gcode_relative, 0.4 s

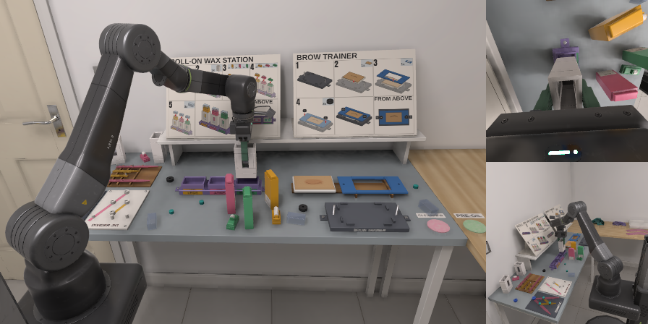R 552 -375 994, 0 0 -100, -100 1 0, 42. Base. Camera -442 -462 1504, 87 8 -48, 7 -100 -5

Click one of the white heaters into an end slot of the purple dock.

G91 G1 X-0.7 Y0.2 Z-11.0 A0.0 B0.0 C0.0 S31.6
